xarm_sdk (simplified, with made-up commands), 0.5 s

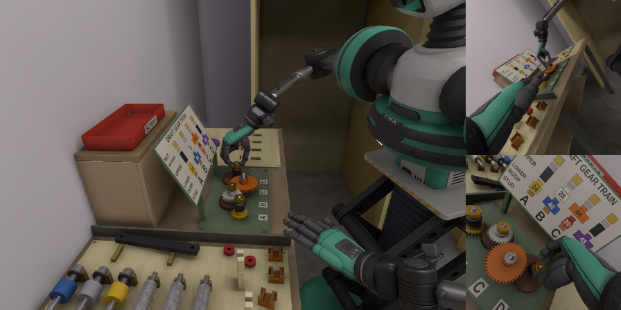R 414 -308 77, 0 0 -100, 100 -5 0, 22, tips 19 27 124, 24 64 125, 5 64 125, -10 41 58, -22 41 52. L 320 109 52, 16 -44 -88, -31 83 -47, 28, tips 55 -104 74, 26 -140 101, 5 -153 102, -18 -145 97, -40 -122 85. Base. Camera 575 507 547, -16 -87 -47, -98 20 -3
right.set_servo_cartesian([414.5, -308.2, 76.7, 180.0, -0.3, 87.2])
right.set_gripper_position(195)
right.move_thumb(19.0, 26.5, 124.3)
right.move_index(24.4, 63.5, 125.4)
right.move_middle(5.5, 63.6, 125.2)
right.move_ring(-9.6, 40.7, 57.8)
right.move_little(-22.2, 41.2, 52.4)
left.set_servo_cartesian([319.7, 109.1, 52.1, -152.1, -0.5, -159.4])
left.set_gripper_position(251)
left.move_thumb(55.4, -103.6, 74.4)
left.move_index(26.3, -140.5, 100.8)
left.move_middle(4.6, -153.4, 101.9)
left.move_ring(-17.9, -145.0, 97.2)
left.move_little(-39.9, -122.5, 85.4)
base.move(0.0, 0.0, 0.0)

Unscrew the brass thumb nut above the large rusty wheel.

right.set_servo_cartesian([413.0, -309.1, 76.7, 180.0, -0.2, 125.3])
right.set_gripper_position(36)
right.move_thumb(17.5, 39.9, 121.3)
right.move_index(23.2, 56.4, 123.6)
right.move_middle(6.2, 57.8, 122.9)
right.move_ring(-9.6, 40.5, 60.2)
right.move_little(-20.3, 40.0, 54.9)
left.set_servo_cartesian([319.8, 109.3, 52.2, -152.1, -0.4, -159.4])
left.move_thumb(55.8, -103.8, 73.6)
left.move_index(27.1, -143.0, 97.4)
left.move_middle(4.9, -153.0, 102.0)
left.move_ring(-18.1, -144.7, 97.1)
base.move(-0.1, -0.1, 0.0)
